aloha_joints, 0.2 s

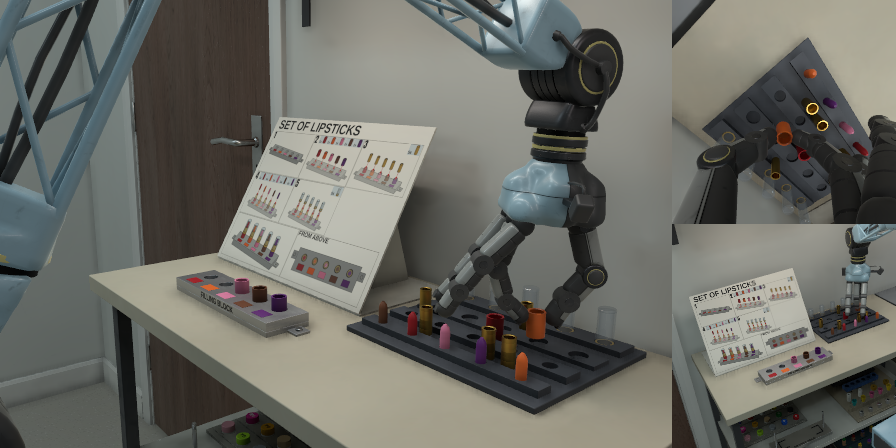R joints 6 21 -10 97 6 66 -152, 673 -144 69, -4 4 -100, -69 72 6, 17, tips 0 -21 175, 30 112 167, 0 19 178, -30 108 170. Torso joints 249. Camera -8 -517 327, 67 71 -21, 73 -69 0
[0.113, 0.361, -0.168, 1.695, 0.099, 1.144, -2.650, 0.11, 0.000, -0.021, 0.175, 0.030, 0.112, 0.167, 0.000, 0.019, 0.178, -0.030, 0.108, 0.170, 0.249]

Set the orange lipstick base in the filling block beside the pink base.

[0.058, 0.306, -0.147, 1.727, 0.086, 1.165, -2.570, 0.01, 0.000, -0.013, 0.172, 0.030, 0.104, 0.172, 0.000, 0.005, 0.173, -0.030, 0.109, 0.169, 0.248]
